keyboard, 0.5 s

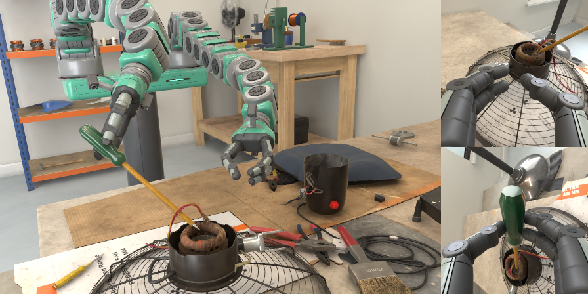R -208 176 646, -22 59 -78, -41 67 62, 17, tips 0 -18 145, 12 17 146, -12 16 146. L 34 268 703, -23 38 -90, -97 0 25, 14, tips 0 16 145, 12 -15 147, -12 -15 147. Camera 464, -1 29 96, 100 5 0

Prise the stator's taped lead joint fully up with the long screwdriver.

R> d4 r12 w8 k1 q4 j1 x15
